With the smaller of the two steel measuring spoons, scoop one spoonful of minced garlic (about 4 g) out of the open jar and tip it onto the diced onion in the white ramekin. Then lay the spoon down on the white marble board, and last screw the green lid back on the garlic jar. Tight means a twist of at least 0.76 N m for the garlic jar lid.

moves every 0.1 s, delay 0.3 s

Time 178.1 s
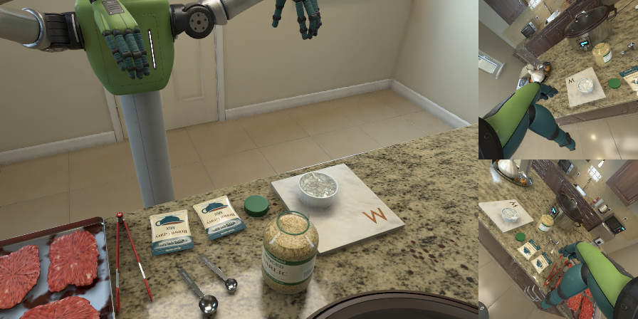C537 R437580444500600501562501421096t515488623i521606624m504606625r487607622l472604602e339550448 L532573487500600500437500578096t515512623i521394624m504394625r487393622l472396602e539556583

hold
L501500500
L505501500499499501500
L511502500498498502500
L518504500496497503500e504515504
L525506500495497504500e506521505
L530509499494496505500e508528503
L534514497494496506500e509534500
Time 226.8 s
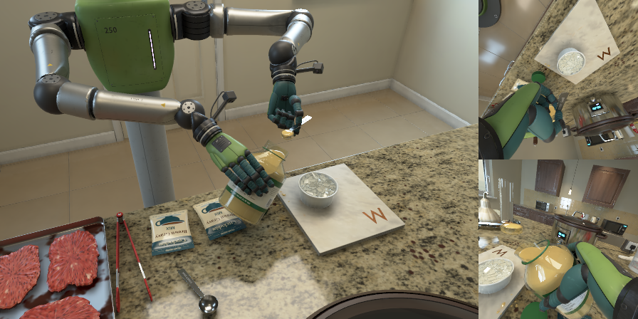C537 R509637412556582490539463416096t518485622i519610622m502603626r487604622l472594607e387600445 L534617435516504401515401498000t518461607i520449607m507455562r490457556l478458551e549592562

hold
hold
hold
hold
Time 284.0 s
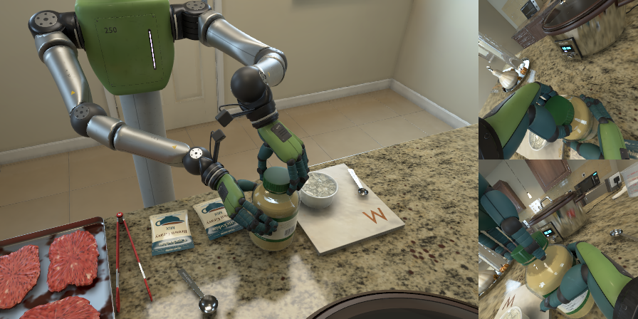C537 R518648399594533494495495400096t516485622i520610622m502604626r487604622l472595607e396626458 L520629399498600501432498574053t519488624i521419625m503421625r487427621l472423609e524603500

L499503501498549501500
L500503501497548501500
L500503501497548501500
L499503501498549501500t491466492i499525496r501499501
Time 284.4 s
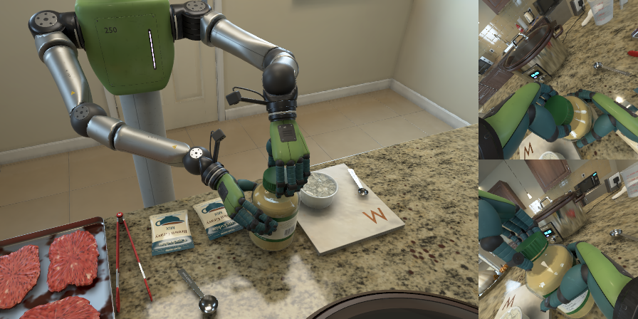C537 R518648399594533494495495400096t516485622i520610622m502604626r487604622l472595607e396626459 L520629399498600502497498600052t518487624i522418625m503420625r487426621l472423609e528604504

L497503501498550500500t487467492m503512498r501497501
L496503501498542500500t484468492r501499500
L496504502499524501500t482467491m503512497r501502499
Rt499535502i502476505m503475498r500497500 Li501517497r501507498
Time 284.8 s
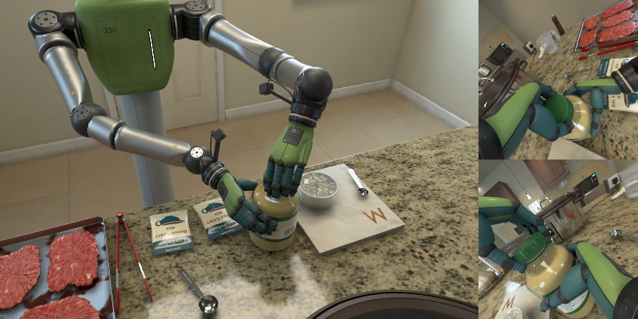C537 R518648399594533492494495400096t517485622i519609623m501603625r487603622l472593607e396626459 L520629399498600501562501579050t526484624i519418625m502420625r487427621l472423609e519598494

hold
Lt485467491
hold
Rr501496500 Lt484467490i500514497
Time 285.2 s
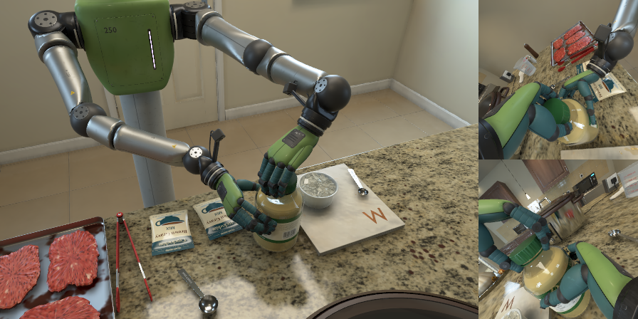C537 R517648399594533492493495400096t517489623i518605624m501602626r487601622l472591608e396626458 L520629400498600500581502559048t521485624i520424625m504420625r487424622l472423609e512593488

hold
hold
hold
Rt498535502i502476504r500495501l500499501
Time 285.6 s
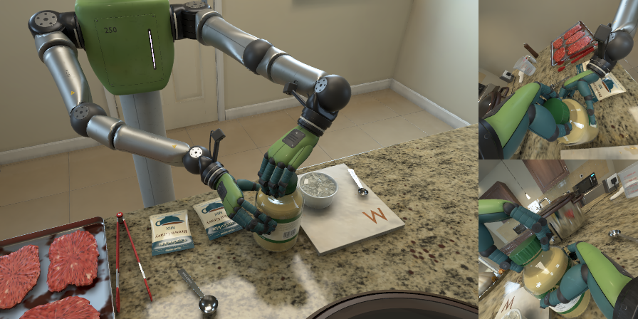C537 R517648399594533492493495400096t518489623i518606624m501601625r487600622l472591608e396626458 L520629400498600500581501559048t520485624i521424625m504420625r486424622l472423609e512592488

Rt498537502i502475503m503475498l500498501
Lt487466490i499512498r503508498
Rt498537503l500497501
hold
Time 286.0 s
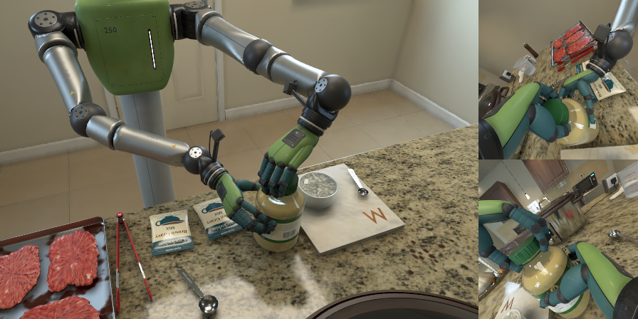C537 R517648399594532492493495400096t518489623i518604625m501600625r488599622l472592608e396626458 L520629400498600501581501559048t517486624i521426625m504421625r486424622l472423609e512592488

hold
L498503500
hold
hold
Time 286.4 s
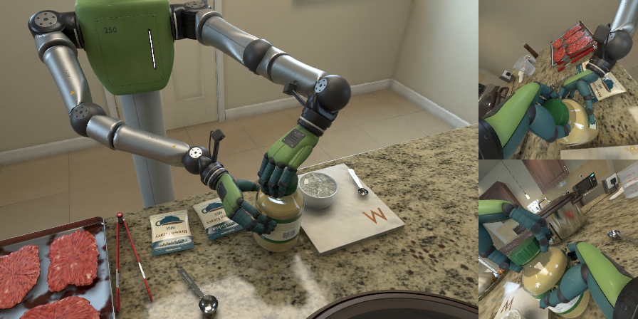C537 R517648398594533492493495400096t518488623i519602625m501600625r487598622l472588609e396626458 L520629400498600501581501559048t517486624i521426625m504421625r487424622l472423609e512592488

hold
hold
hold
hold
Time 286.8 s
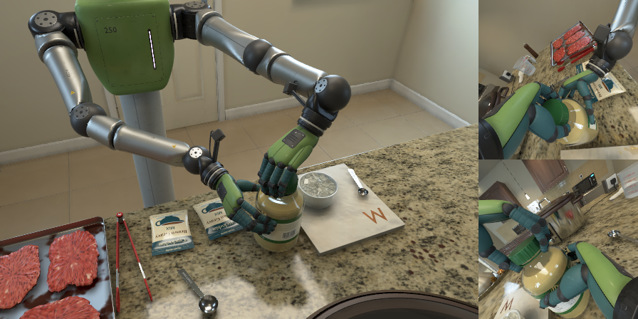C537 R517648398594533492493495400096t518489623i519602625m501600625r487598622l472588610e396626458 L520629400498600500581501559048t517486624i521426625m504421625r487424622l472423609e512593488

hold
hold
hold
hold
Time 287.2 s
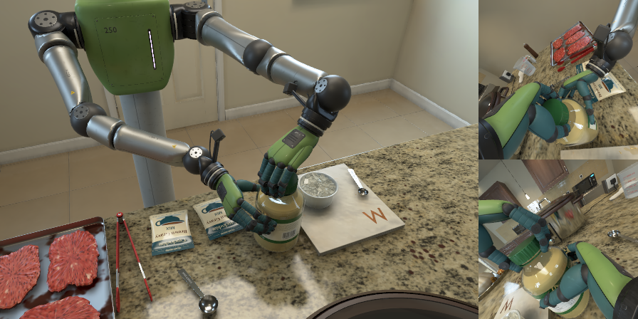C537 R517648398594533492493495400096t518489623i519602625m501600625r487598622l472588610e396626458 L520630400498600500581501559048t517486624i521426625m504421625r487424622l472423609e512593488

hold
hold
hold
hold
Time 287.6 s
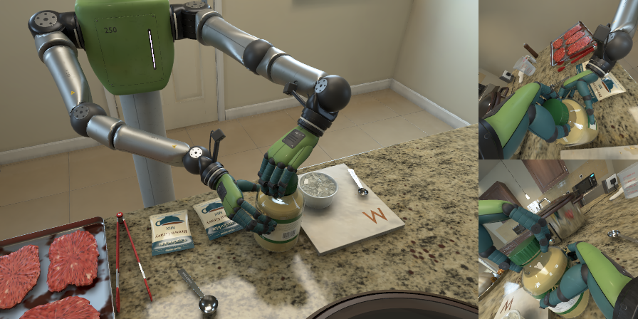C537 R517648398594533492493495400096t518489623i519602625m501600625r487598622l472588610e396626458 L520630400498600500581501559048t517486624i521426625m504421625r487424622l472423609e512593488

hold
hold
hold
hold
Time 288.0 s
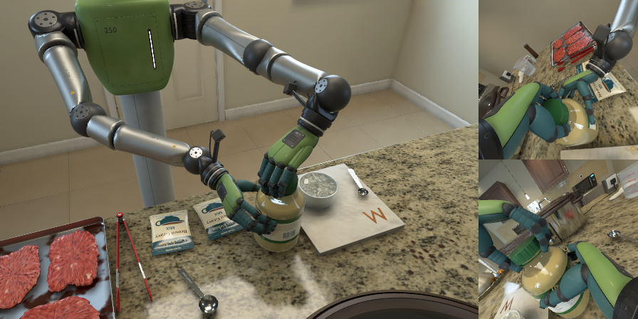C537 R517648398594533492493495400096t518489623i519602625m501600625r487598622l472588610e396626458 L520630400498600500581502559048t517486624i521426625m504421625r487424622l472423609e512593488

Lm502510498r503509498
hold
hold
hold
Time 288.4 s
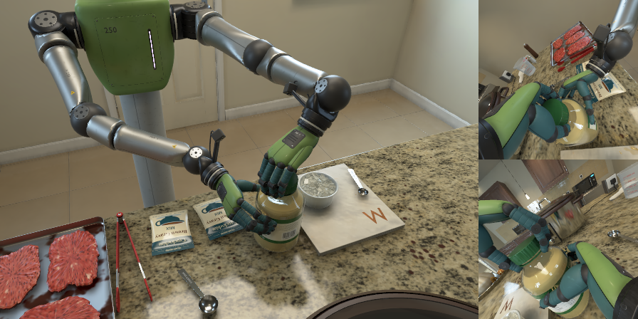C537 R517648398594533492493495400096t518489623i519602625m501600625r487598622l472588610e396626458 L520630400498600500581502559048t517486624i521426625m504421625r487424622l472423609e512593488

hold
L498502500500502500500
hold
hold
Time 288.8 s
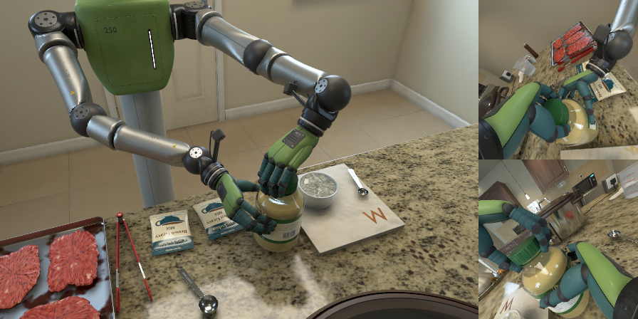C537 R517648398594533492493495400096t518489623i519602625m501600625r487598622l472588610e396626458 L520630400498600500581502559048t517486624i521426625m505421625r487424622l472423609e512593488

hold
hold
hold
hold
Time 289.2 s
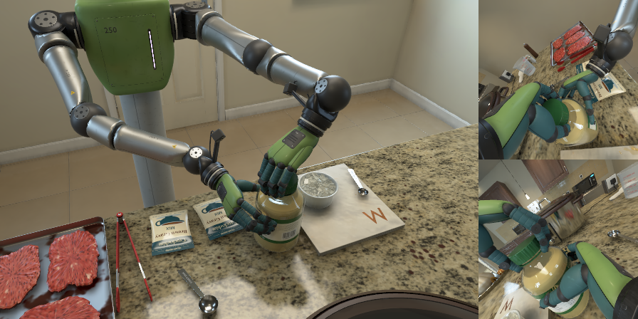C537 R517648398594533492493495400096t518489623i519602625m501600625r487598622l472588610e396626458 L520630400498600501581501559048t517486624i521426625m505421625r487424622l472423609e512592488

hold
hold
hold
hold
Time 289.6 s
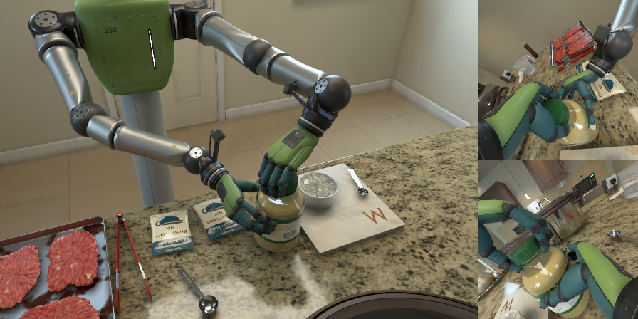C537 R517648398594533492493495400096t518489623i519602625m501600625r487598622l472588610e396626458 L520630400498600501581501559048t517486624i521426625m505421625r487424622l472423609e512592488

hold
hold
hold
hold
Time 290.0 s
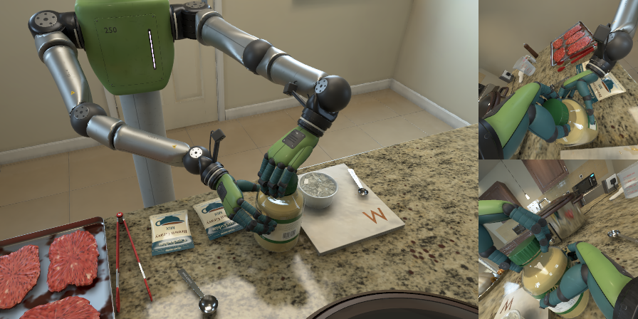C537 R517648398594533492493495400096t518489623i519602625m501600625r487598622l472588610e396626458 L520630400498600501581501559048t517486624i521426625m505421625r487424622l472423609e512592488

hold
hold
hold
hold
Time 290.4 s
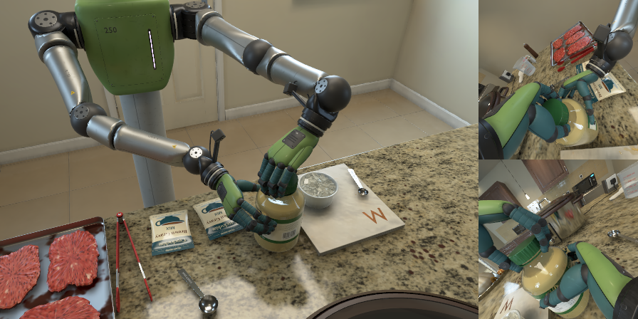C537 R517648398594533492493495400096t518489623i519602625m501600625r487598622l472588610e396626458 L520630400498600501581501559048t517486624i521426625m505421625r487424622l472423609e512592488

hold
R503501504t498533504i502480503m503482499r500499500l500503499 Lt495483497i500506499m500505499r502504499
Rt498514503i502496500m502496498r500509497l500514494 L498502500t501500500i500501500m500501500r500501500
Rt497492496i502513494m502515494r500516494l500524487 Lt500501500i500499500m500499500r500499500l500499500
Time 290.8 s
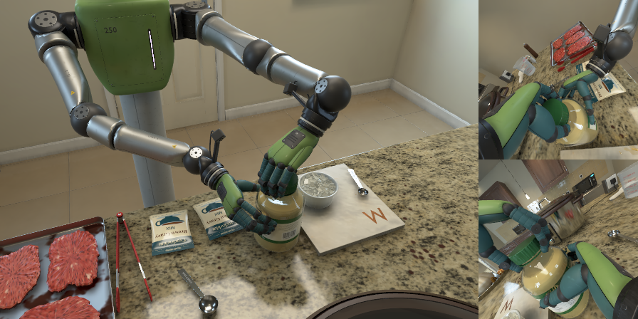C537 R517648398594533492493495400096t518489623i519602625m501600625r487598622l472588610e396626458 L520630400498600501581501559048t516486624i521426625m505421625r487424622l472423609e512592488

Rt500485492i502517491m502520491r500520492l500524485 Lt499501500i500498500m500498500r500498500l500498500
Rt502481489i502515491m503519492r500515493 Lt498500500i500497500m500497500r500497500l500497500
Rt499489493m502510495l499507494 Lt498501500i500497500m500497500r500497500l500496500
Rt497497497i500503498m501503499 Lt497507500i499489500m500492500r500490500l500489500
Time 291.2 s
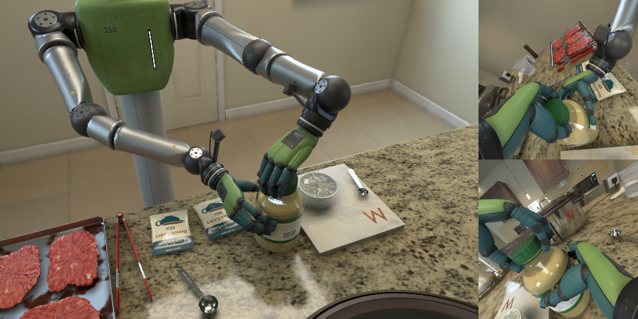C537 R518648399594532493494495400096t517489623i519606623m502604623r487606620l472601604e396626459 L520630400498600500581502558051t519489624i522425625m505420625r487424622l472423609e512592487

R499502500t497501500 Lt496513500i499484500m500487500r500485500l500485498
Ri500499501m500499501 Lt497514500i499484500m499486500r500485500l500486497
Ri500499501 Lt499507500i500491500m499492500
Lm499498500
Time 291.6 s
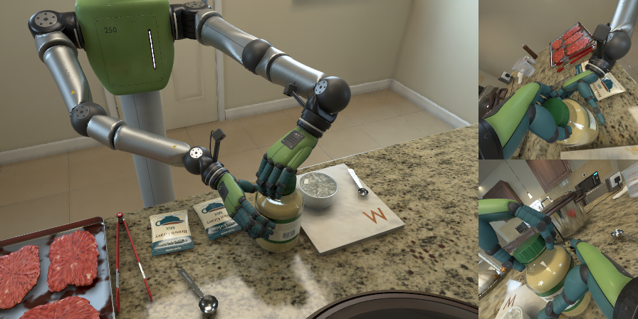C537 R518648399594533494496494400096t516473614i521621614m504622616r487621613l472616593e396625458 L520630400498600500582502558063t517493624i521417625m505413625r487416622l472413609e511592487

hold
R500500500
hold
hold
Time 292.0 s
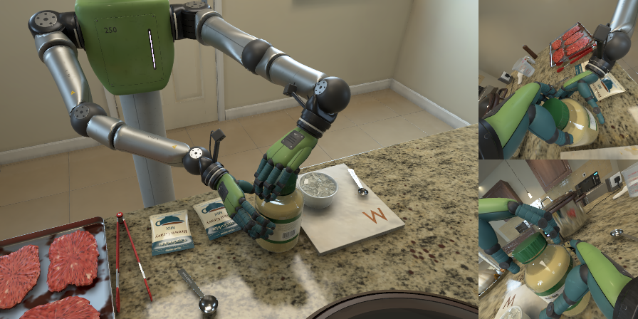C537 R518648400594533494496494400096t515473614i521620615m504621616r487621613l472616593e396626458 L520630400498600500582502557084t515503624i521404625m504403625r487404622l472404607e511592487

hold
L500500500500495500500
R501500500501500501500 L499498499501486499500
R501500500501500502500 L499497499501479499500
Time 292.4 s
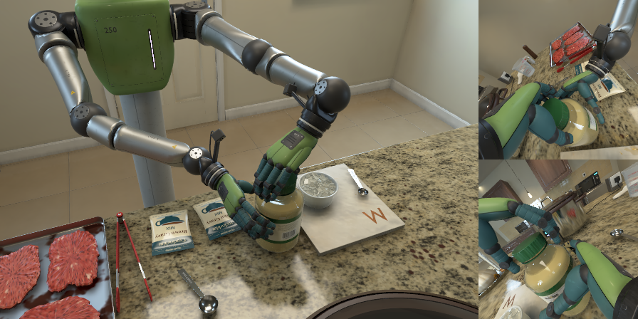C537 R518648400594533494496495400096t515473614i521620615m504621616r487621613l472616593e396626458 L520630400498600500582502557084t515503624i521404625m504404625r487404622l472404607e511592487

L498497499500477499500
R501500500501499502500 L498497500500472499500
R502501501502499504500 L499497500501463500500
R502500501502499506500 L499496499501457501500e518506521
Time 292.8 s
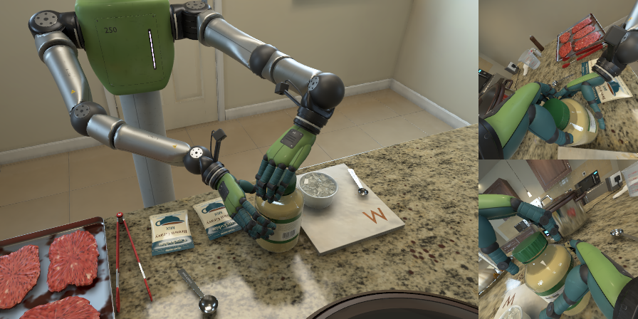C537 R518648400594534495496495400096t515473614i521620615m504621616r487621613l472616593e396624458 L519629400499600501567500574084t515503624i521404625m504404625r487404622l472404607e521601495

R502500501502499506500 L499495499500455501500
R502500500502499505500 L499496499500454501500
R502501500502499504500 L499498499501454501500
R501501500501499503500 L499499498501454500500
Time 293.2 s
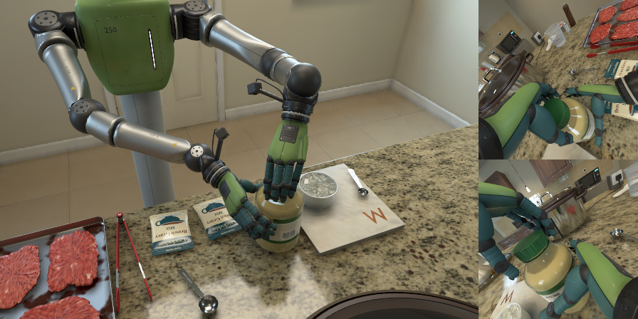C537 R519649400591540497498498400096t515473614i521620615m504621616r487621613l472616593e398620456 L519628399500600501516499599084t515503624i521404625m504404625r487404622l472404607e528604504

L500500499501454500500
L500500499501464500500
L500500499501482500500
hold
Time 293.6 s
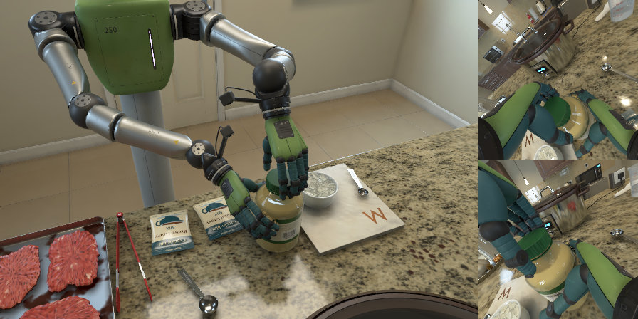C537 R519649400589545499499500400096t515473614i521620615m504621616r487621613l472616593e399617456 L519627399499600500450500586084t515503624i521404625m504404625r487404622l472404607e525603500

hold
hold
hold
hold
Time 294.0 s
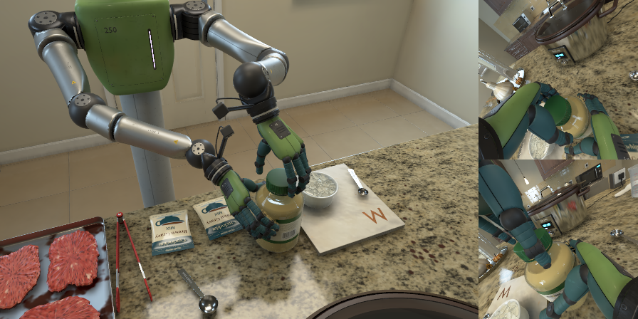C537 R519649400589545499499499400096t515473614i521620615m504621616r487621613l472616593e399617456 L519627399499600499430500572084t515503624i521404625m504404625r487404622l472404607e522602497

L500502500
hold
hold
hold
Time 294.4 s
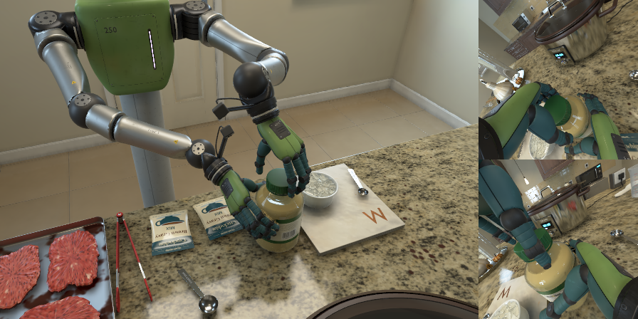C537 R519649400589545499499499400096t515473614i521620615m504621616r487621613l472616593e399617456 L519627399499600500430500572084t515503624i521404625m504404625r487404622l472404607e522602497

hold
hold
hold
R501500499t501504503i500495504m500495504r500496503l500495504 L501499499t500493500i500506500m500505500r500504500l500505502
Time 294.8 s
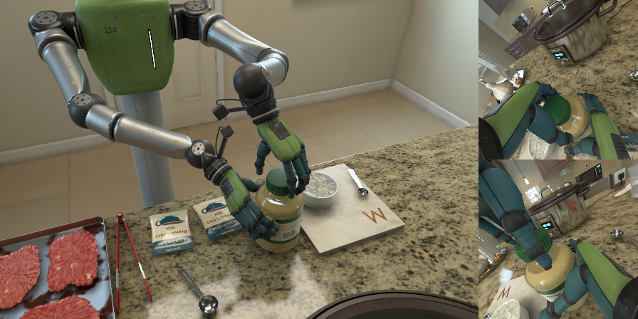C537 R519649400589545499499499400096t515473614i521620615m504621616r487621613l472616593e399617456 L519627399499600500430500572084t515503624i521404625m504404625r487404622l472404607e522603497

R502500498 L502498498
R503500498t500504503i500494504m500494504r500495503l500495504 L503497497t500494500i500505500m500505500r500504500l500505502
R503500499t500503501i500493504m500494503r500495503l500494504 L503497497500500499500t500494500i500506500m500505500r500505500l500505501
Rt500502501i500497502m500494503r500495503l500492505 Lt500494500i500506500m500505500l500504500
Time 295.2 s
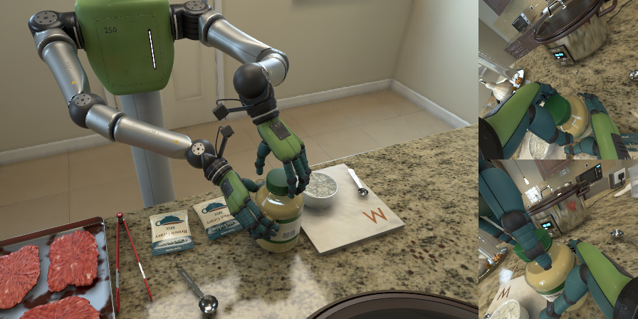C537 R519649400589545499499499400096t515474615i521620616m504620617r487620613l472615595e399617456 L519627398499600500430500572081t515502624i521406625m504405625r487404622l472405607e522602497

R501500500t500503502i500499500m500495503r500496503 Lt500494500i500505500m500505500r500505500l500504500
R501500501t500503502m500495503r500496503l500495503 Lt500495500i500501500m500505500r500505500l500504500
Rt500504502m500495502r500496503l500495502 Lt500495500m501500500r500505500l500505500
Rt500506503m500499500r500495502l500496502 Lt500496500m500499500r500505500l500505500
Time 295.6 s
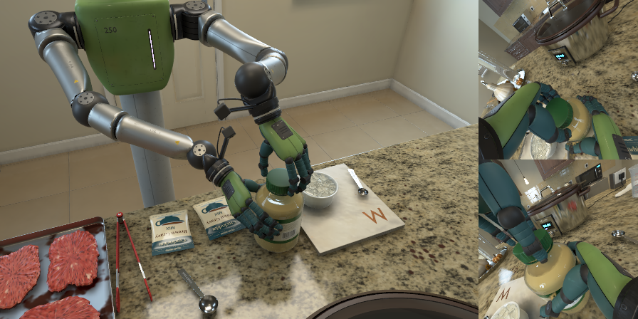C537 R520649399589545499499499400096t515479618i521613620m504612622r487614617l473603603e400616457 L520626397500600500430500572065t515493624i521414625m504412625r488411622l473413609e521602496

Rt500505503i500501500r500494501 Lt500499500i500501500m500501500r500504500l500500499
Rr500494501l499503499 Lt501487499i500508500m500506500l500498500
Rt500502501r500500501l499507496 Lt502474496i499516499m500510499
Rt501509502i500496502m500496501r500501500 Lt503465492i499521498m500512499
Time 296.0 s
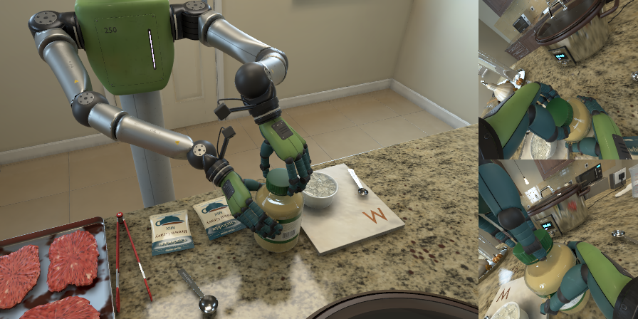C537 R520649399589545499499499400096t515484621i521613620m504610624r487608621l473597606e400616457 L520626397500600500430500572060t515488624i521414625m504412625r488417622l473420609e521602496

Ri500495502l500505497
Ri500494503m500494502r500499500l500503498 Lt503465491i499522497m501514498r500503500l500502500
Rt500505502i500495502r500498501 Lr500505499
Rt500505502i500495502m500494502 Lt502465491l500502500
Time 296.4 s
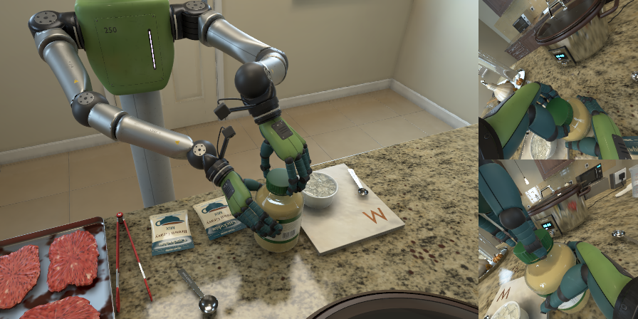C537 R520649399589545499499499400096t515485622i521615619m504610624r487607622l472600605e400616457 L520626397500600500430500572056t515486624i521416625m504414625r488419622l473417609e521602496

Rt500508502m500494501 Lr500505499
Rt501511503
Rt501512503i500495502
hold
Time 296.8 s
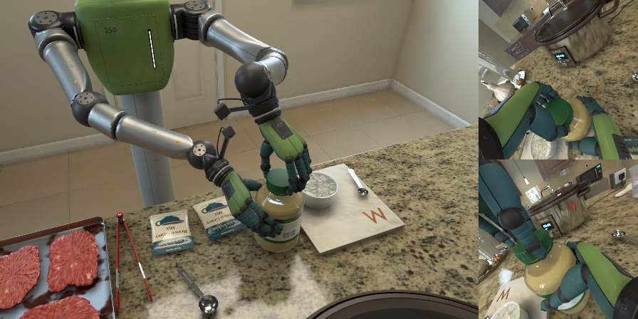C537 R520649399589545499499499400096t515486622i521611621m504609625r487606622l473600605e400616457 L520626397500600500430500572056t515486624i521416625m504414625r487420621l473419609e521602497

Rt501513503i500494502m500493501r500498500
Rt501514503i500493502
Rt501515503m500492501
Rt500522505i500488505m500488501r500497501l499500500
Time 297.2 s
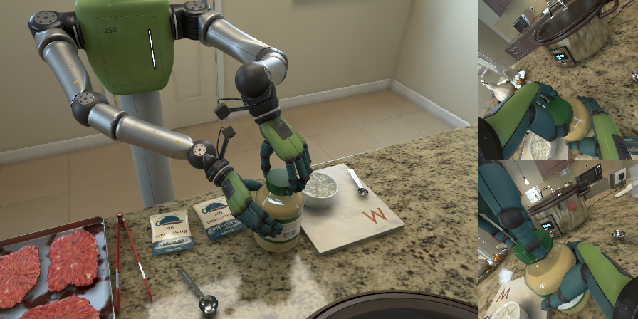C537 R520649399589545499499499400096t515488622i521611621m504609625r487606622l473600605e400617457 L520626397500600500430500572056t515486625i521416625m504414625r487420621l473419609e521602496

Rt500523505i500487506
hold
Rt501528505i500484505m500488501
Rt501526506i500483506
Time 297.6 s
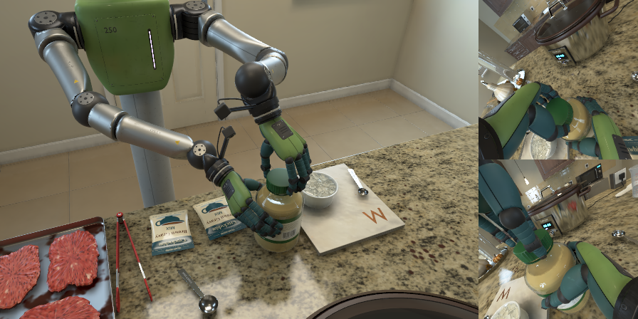C537 R520649399589545499499499400096t515487623i521611621m504609624r487606622l473599605e400617457 L520626397500600500430500572056t515486625i521416625m504414625r487420621l473419609e521602496

Rt501520505i500487505m500491501r501500500
hold
Rt501522505r500499500 L499500500499506500500
Rt501518505i500488504m500492501 L499500501499514500500
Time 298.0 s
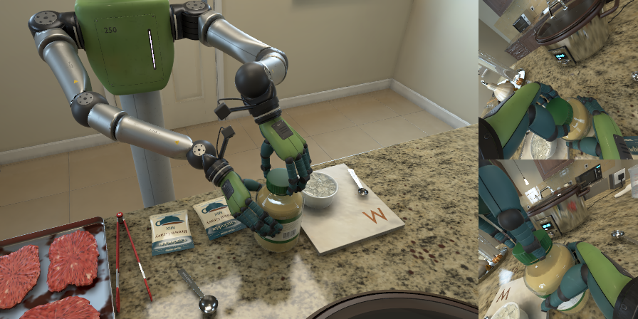C537 R520649399589545499499499400096t514485622i521611621m504607624r487605622l473598606e400617457 L520626397500600500430500572056t515486625i521416625m504414625r487420621l473419609e521602496

Rt501513504i500490504m500493501r500501500 L499500501500519500500
Rt501513504r501500500 L498500501500520500500t497465490r501503500e510499510
Rt500516505i500492503 L498499501499520500500t493466490i501523497
R503500502t500515504i500492503 L497499501499520500500
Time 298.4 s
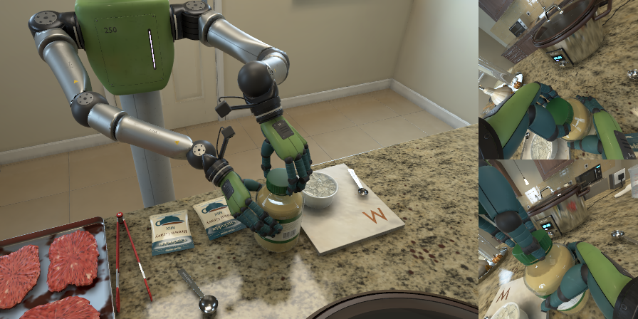C537 R520649399589545498499499400096t514485622i521613621m504607624r487605622l473598606e400617457 L520626398500600500437500578055t519485625i520416625m503415625r487421621l473419609e523602498

L497499500499517500500t488468490i501525496
L497499500499513500500
R504500503501498500500 L496499501500510500500t486468490m503514497r502502500
Rt500513504i501493503r499499500 L497499501500509501500
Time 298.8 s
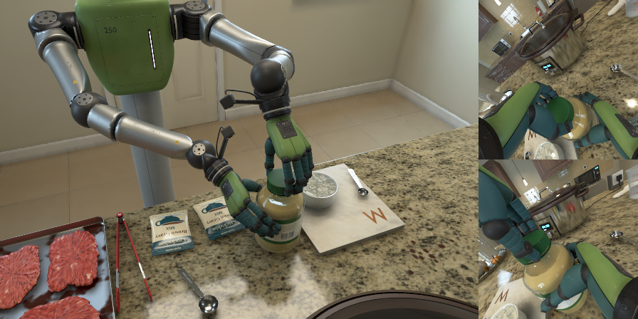C537 R519649398589545497497499400096t515486622i520610622m503607624r488605622l473598606e400617457 L521626398501600500459500591054t523483624i519414625m502414626r487422622l473419609e526602502

L498499501499509501500t485468490i502525497
Rt500516504i502491503m501492501 L498499501499509500500
L497499501500510500500t485467490r502504499
R504500502t500519504i502489504m501491501r500498501 L497499500500510500500
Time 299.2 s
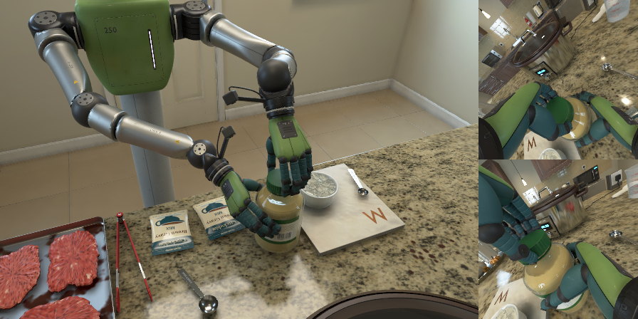C537 R519649398589545497496500400096t515487623i519611622m503607624r488606622l473598605e400617457 L520627398500600500471500596055t522484624i519414625m502414625r487422622l473419609e527603503

L497499501499510500500t484468490
Rt499521504i502489504 L497499501499510500500
R500500500500500500500 L500500500500500500500
Rt499524505i502486505m501490502l499500500
